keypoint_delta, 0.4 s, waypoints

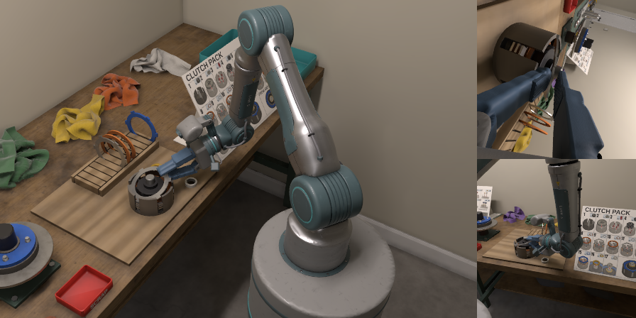R -164 1002 1103, -83 29 -48, -25 -96 -15, 11. Base. Camera 1108, 3 65 76, 100 -5 0

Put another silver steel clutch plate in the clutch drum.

R500504500499496500501504501 B500500500
